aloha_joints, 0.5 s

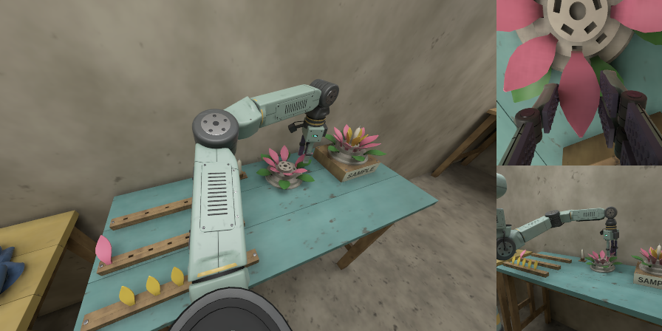R joints -1 111 93 75 71 90 -146, 702 -373 941, 4 -4 -100, 95 -30 4, 37. Torso joints 610. Base. Camera 238 -20 1348, 74 -18 -65, -24 -97 0
[-0.020, 1.936, 1.616, 1.312, 1.231, 1.577, -2.553, 0.31, 0.610, 0.000, 0.000, 0.000]

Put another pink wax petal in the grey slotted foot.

[-0.027, 1.926, 1.624, 1.327, 1.241, 1.559, -2.557, 0.30, 0.610, 0.000, 0.000, 0.000]
